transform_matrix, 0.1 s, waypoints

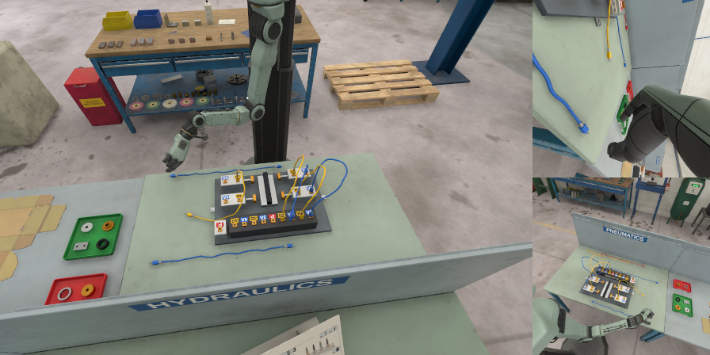R 528 -425 103, 16 -70 -69, 98 19 3, 32, tips 19 21 149, 19 92 150, 8 52 89, -14 48 80. Base. Camera 1271 172 1033, -61 -9 -79, -14 99 -1
matrix: -0.109 0.981 0.161 0.528 0.686 0.191 -0.702 -0.425 -0.719 0.035 -0.694 0.103; gripper: 0.032; thumb: 0.019 0.021 0.149; index: 0.019 0.092 0.150; middle: 0.008 0.052 0.089; ring: -0.014 0.048 0.080
base: 0.000 0.000 0.000

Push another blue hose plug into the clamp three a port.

matrix: -0.100 0.981 0.166 0.528 0.672 0.190 -0.716 -0.425 -0.734 0.040 -0.678 0.086; middle: 0.008 0.053 0.089
